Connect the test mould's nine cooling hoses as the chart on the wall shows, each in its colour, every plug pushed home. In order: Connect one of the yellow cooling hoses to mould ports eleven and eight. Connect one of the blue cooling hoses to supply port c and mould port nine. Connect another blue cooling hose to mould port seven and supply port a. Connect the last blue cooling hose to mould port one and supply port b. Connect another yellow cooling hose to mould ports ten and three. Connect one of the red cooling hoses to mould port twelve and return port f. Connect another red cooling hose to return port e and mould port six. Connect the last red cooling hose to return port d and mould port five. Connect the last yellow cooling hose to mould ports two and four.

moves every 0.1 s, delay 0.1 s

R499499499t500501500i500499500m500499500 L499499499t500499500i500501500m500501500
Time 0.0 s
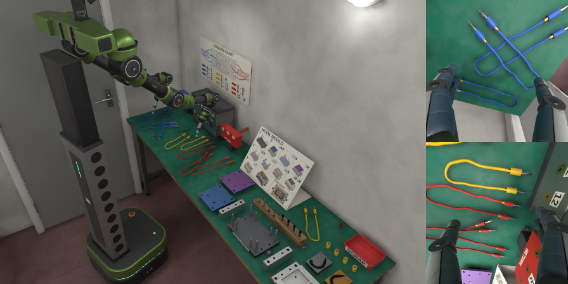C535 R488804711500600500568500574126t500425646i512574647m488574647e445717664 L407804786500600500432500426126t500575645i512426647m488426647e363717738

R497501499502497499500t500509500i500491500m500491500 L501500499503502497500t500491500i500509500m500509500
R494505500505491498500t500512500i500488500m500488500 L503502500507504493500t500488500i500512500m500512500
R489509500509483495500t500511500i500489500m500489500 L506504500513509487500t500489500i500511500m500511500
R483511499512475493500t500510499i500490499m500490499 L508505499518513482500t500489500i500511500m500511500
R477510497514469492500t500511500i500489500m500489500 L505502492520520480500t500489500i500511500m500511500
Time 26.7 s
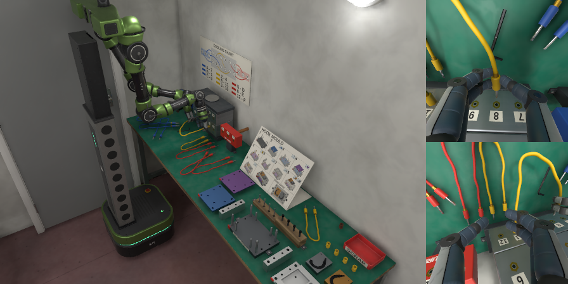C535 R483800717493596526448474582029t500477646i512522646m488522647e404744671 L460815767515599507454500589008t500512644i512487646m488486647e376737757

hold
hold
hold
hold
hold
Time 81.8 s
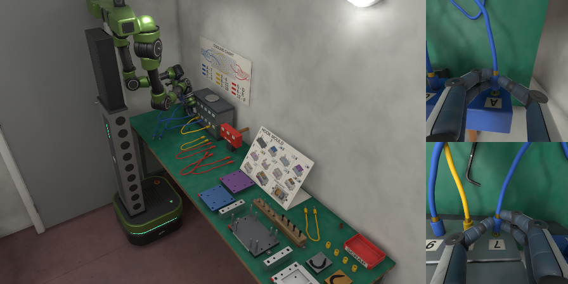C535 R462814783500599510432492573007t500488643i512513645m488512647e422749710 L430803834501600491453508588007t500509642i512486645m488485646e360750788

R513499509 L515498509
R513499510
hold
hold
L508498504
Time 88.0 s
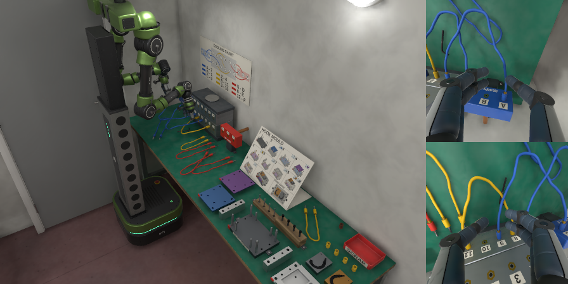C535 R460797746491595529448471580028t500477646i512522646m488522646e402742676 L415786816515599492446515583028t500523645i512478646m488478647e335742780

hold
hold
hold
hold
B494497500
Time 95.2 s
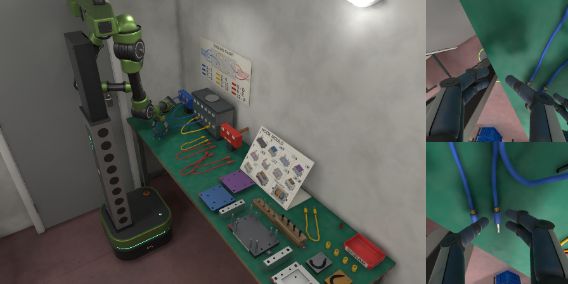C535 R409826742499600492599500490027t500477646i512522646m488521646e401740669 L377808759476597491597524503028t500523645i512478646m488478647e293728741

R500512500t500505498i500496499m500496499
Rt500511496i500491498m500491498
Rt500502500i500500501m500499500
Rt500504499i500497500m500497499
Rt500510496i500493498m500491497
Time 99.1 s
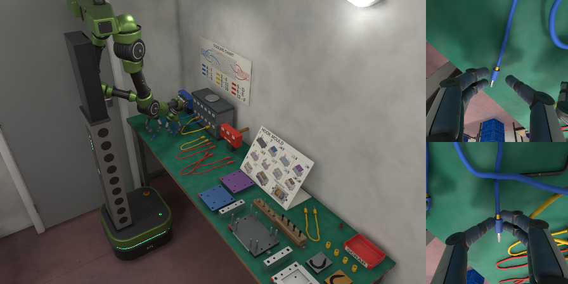C535 R433823738501600492597501525008t500489642i512513645m488515645e408738677 L398822742498599484599500488028t500523645i512478646m488478647e302733754

L497522492506513499500t500497500i500503500m500503500
L498522495504508499500t500495499i500504499m500504499
L499518497t500497500i500503500m500503500
L499512498t500493498i500505499m500505499
L499506499t500501500i500499500m500499500
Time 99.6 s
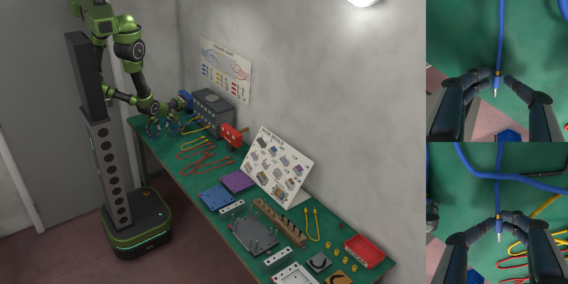C535 R433823738501600492597501525008t500489642i512513645m488515645e408738677 L397830740498600492596500472022t500520645i512481646m488481646e305734757

Lt500494498i500505499m500505499
Lt500487495i500511497m500511496
Lt500481491i500516495m500516494
Lt500485493i500512496
Lt500485494i500512497m500514495
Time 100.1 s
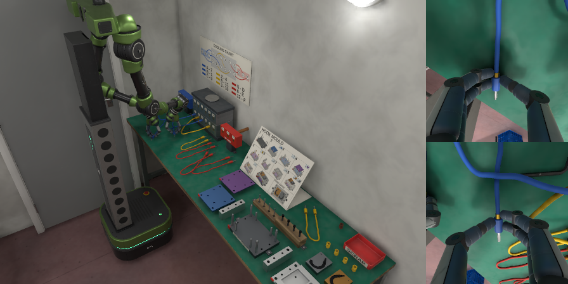C535 R433823738501600492597501525008t500489642i512513645m488515645e408738677 L397831740498600493596500472009t500512642i512487644m488485645e306735757

Lt500486494
hold
Lt500485493i500512496
hold
R500497499 Lt500482491i500514495m500517493
R500488499 Lt500480490i500516494m500519492
R501476498501499498500
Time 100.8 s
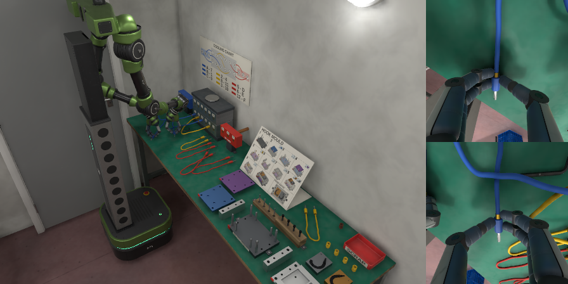C535 R433823738501600492597501525008t500489642i512513645m488515645e407738677 L397831740498600493596500472008t500512642i512487644m488486645e306735757

R502459496506501493500 Li500517494
R502445495511503488500 L500500499
R501434493515505485500 L500492499
R501428492518505484500 L501480500500502500500
R502425492519503483500 L502463502499504500500
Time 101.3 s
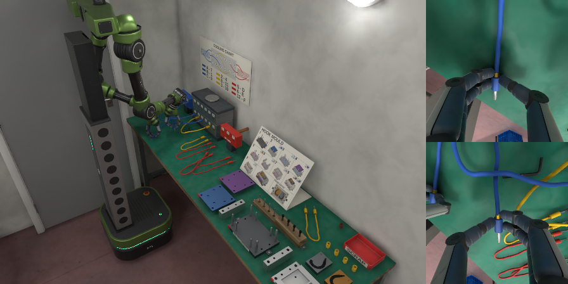C535 R434808738511599501597489523008t500489642i512513645m488515645e402740667 L397831740498600493596500472008t500511642i512487645m488486645e306735757

R503427492519500483500 L502447504500506501500
R504439492515494483500 L503436506500508501500
R504454492511488483500t500510495i500490496m500489496 L504429507500509501500t500479489i500517492m500520491
R505466492508484483500t500510495 L504426507500509501500
R505476493505484486500t500490508i500505505m500505505 L504434506500508501500
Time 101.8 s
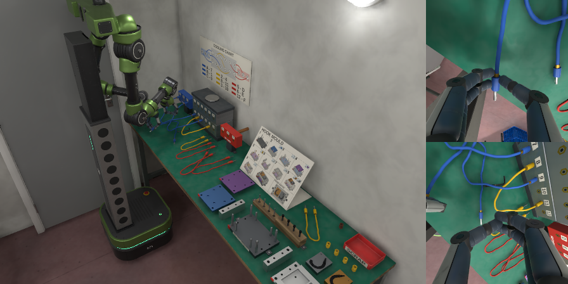C535 R436783735531592523591464520000t500500637i512505641m488504642e393740652 L398812741496600493593501464008t500511642i512487645m488486646e301733755

R504485495503489490500t500491508i500504505m500503505 L503456504
Rt500493506i500502503m500501503 L501477502
R500497499t500500502i500498501m500497501
Rt500502499i500498499m500497499
Rt500513494i500490496m500489495
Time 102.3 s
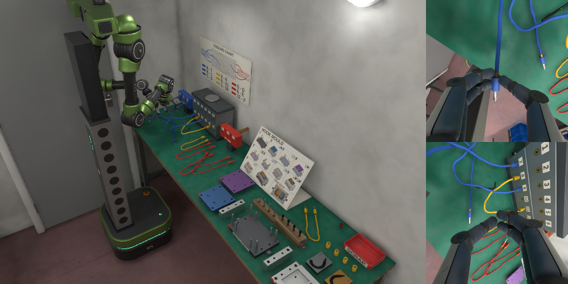C535 R437777734539587532583452530000t500492645i512508646m488506647e391740647 L399796743495600493591501458007t500511642i512487645m488486645e300732753

Rt500520488i500484492m500484491
R499508498498502502500t500513492i500490495m500489494
R499520497496504505500t500497499i500504499m500504499
R498537496492507510500t500482503i500516502m500516502
R498553494488509515500t500479503i500519502m500519502
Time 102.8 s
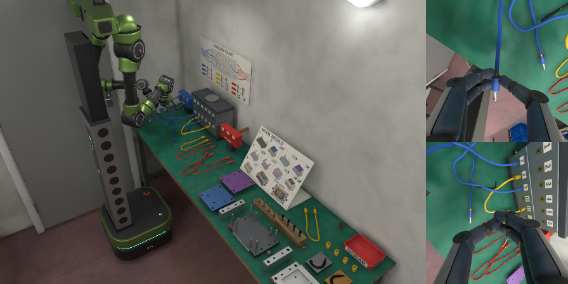C535 R437778734538588530583454530000t500497642i512504644m488503645e391740648 L399796743495600493591501458007t500511642i512487645m488486645e300732753

R497564493485511519500i500514502
R497571492483512521500t500492501i500507501
R497572492482512521500
R497570492483512521500
R497560493485511518500
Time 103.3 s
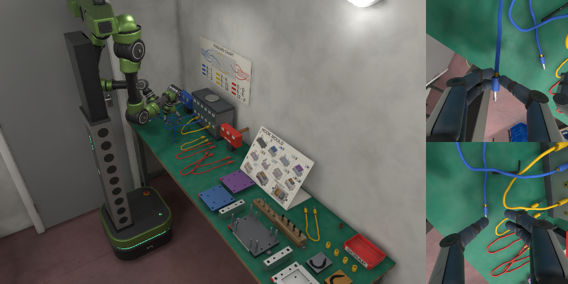C535 R436802731520598509595479524028t500477645i512521647m488522647e396741657 L399796743495600493591501458007t500511642i512487645m488486645e300732753

R497547494489509514500
R498531495493506509500
hold
hold
hold
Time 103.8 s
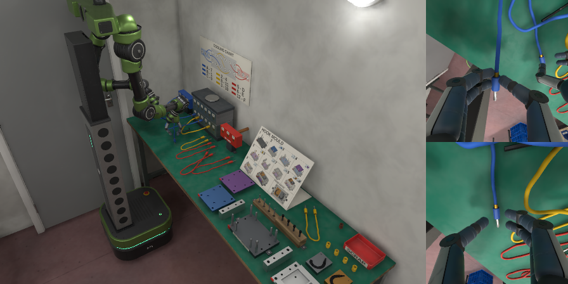C535 R435820729502600493599499515028t500477645i512522647m488522647e403740668 L399796743495600493591502458007t500511642i512487645m488486645e300732753

hold
hold
R500509499
R500519499
R500527498499500500500
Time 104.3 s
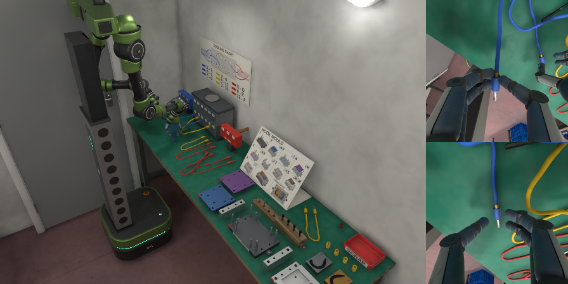C535 R434821728501600492599500514028t500477645i512522647m488522647e403740668 L399796743495600493591502458007t500511642i512487645m488486645e300732753

R500528498t500503500i500497500m500497500
R500524499t500506499i500495499m500495499
R500519499t500503500i500498500m500497500
Rt500506498i500495498m500495498
R500506499t500499500i500501500m500500501
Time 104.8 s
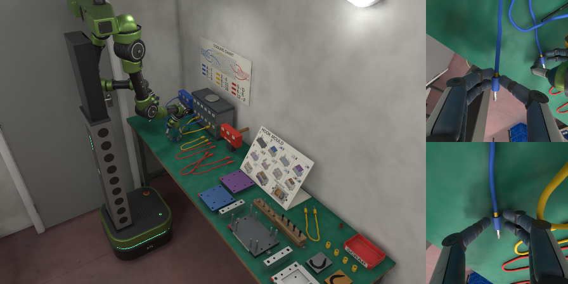C535 R435830728501600491599500514021t500481645i512518646m488519646e406739671 L399796743495600493591502458007t500511642i512487645m488486645e300732753

Rm500501500
Rt500501501i500499502m500498501
Rt500502501m500495500
hold
Rt500504501i500497501m500495500
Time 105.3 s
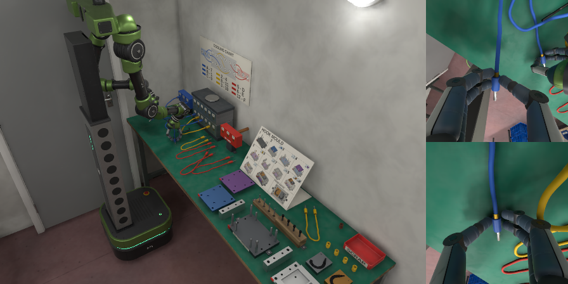C535 R435831728501600492599500514016t500483645i512516646m488516647e406739672 L399796743495600493591501458007t500511642i512487645m488486645e300732753

Rm500495500
Rt500499500i500496501m500500499
Ri500496501m500501500
Ri500496501
R498504498i500496501
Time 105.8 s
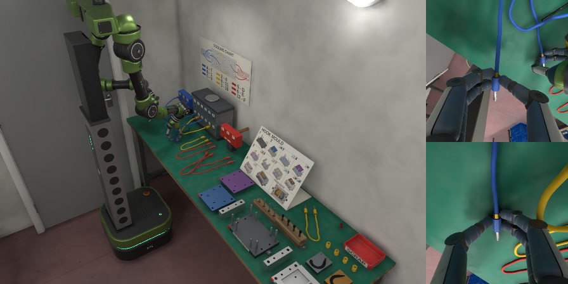C535 R435831728501600492599500514013t500483645i512513646m488514647e406739672 L399796743495600493591501458007t500511642i512487645m488486645e300732753

Ri500496500
Ri500496500
Ri500496500
Rt500504499i500498500m500496499
Rt500512495i500493497m500489496
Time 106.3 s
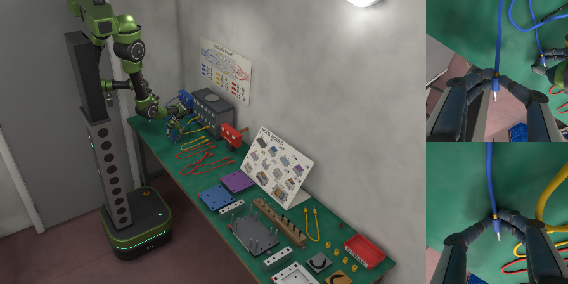C535 R435831729502600492599500514013t500483645i512510646m488515647e406739672 L399796743495600493591501458007t500511642i512487645m488486645e300732753

Rt500519491i500487494m500484493
Rt500521490i500484493m500483492
Rt500519491i500485494
hold
hold
R495494496500501500500 L493502499500501500500
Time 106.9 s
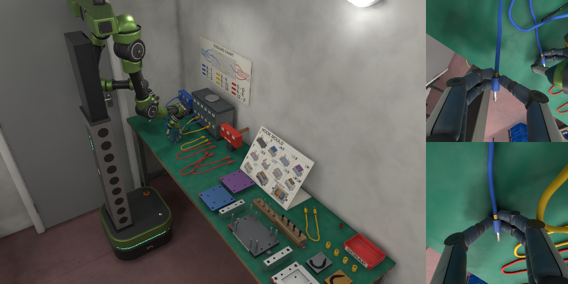C535 R435831728502600492599500514008t500485644i512509645m488512646e406739672 L399796743495600493591501458007t500511642i512487645m488486645e300732753

R490485494500502500500 L486505499500503500500
R482476490500505500500 L476508499500505499500
R473472486500508500500 L470510498500506499500
R464478480500512500500 L466511498500506499500
R457485476500515500500 L464512498500507499500
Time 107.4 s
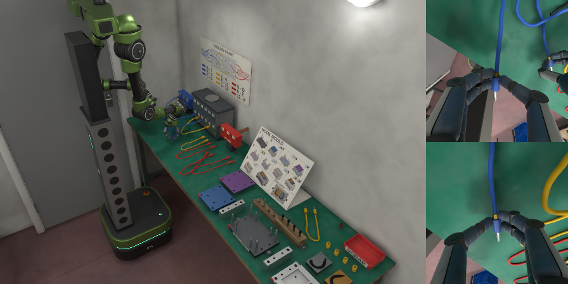C535 R430825726501600492600499509008t500485644i512509645m488512646e402740666 L393798743495600493589501454007t500511642i512487645m488486646e295730752

R453491474500518501500 L463512499500507499500
R452493473500520501500 L464512499500507499500
R451494473500520501500 L464511499500507500500
R451494473500520500500 L464509499500507501500
R452490474500520500500 L464502499499507502500
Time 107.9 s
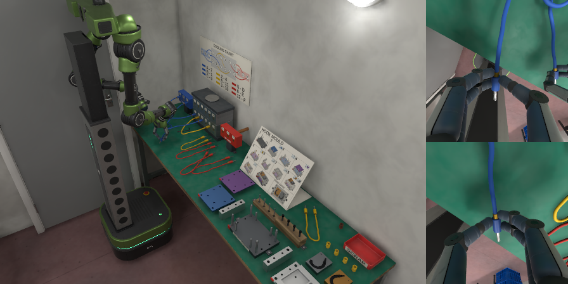C535 R412821716499600492599500485008t500485644i512509646m488512646e391740649 L379803743495600493584500446007t500511642i512487645m488486646e285724749

R455483475500519500500 L466493499497507503500
R462472478500516501500 L473481499496506505500
R471461482501512501500 L482472499495505507500
R483452487501508501500 L490465500495503508500
R492446492 L496462501495502508500
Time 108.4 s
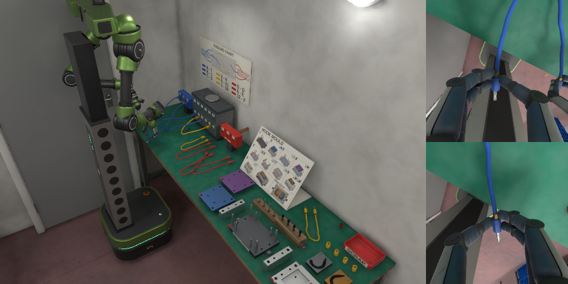C535 R397812708498600492593499464008t500485644i512509646m488512646e385735630 L368798742490599490579502439007t500511642i512487645m488486646e280718739

R498444495 L499460502494501509500
R500442497 L501460501494500509500
R501442497 L501460501494500509500
R501442498 L501460501495500509500
R502442497 L501462501495500508500
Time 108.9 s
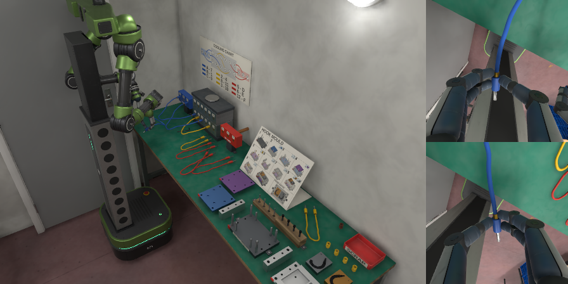C535 R396791706497600493592500462008t500485644i512509646m488512646e383732623 L367783742479596483578506438007t500511642i512487645m488486646e284720734

R502444497 L501464501495500508500
R502451498 L500470501496500506500
R501461498 L500477500497500505500
R500474499 L500486500
L500493500499500502500
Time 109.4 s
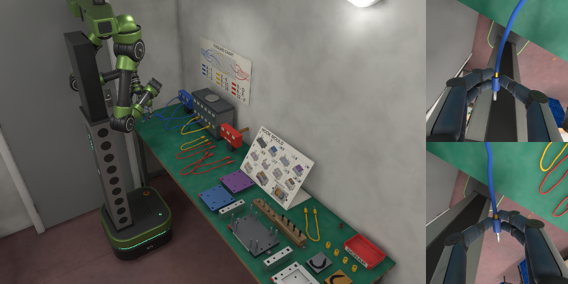C535 R397772705497600493592500462008t500485644i512509646m488512646e383732624 L367771742471593478578509438007t500511642i512487645m488486646e290724733

R500494500 L500497500
hold
hold
hold
R505500502500495498500
R510500503500489496500
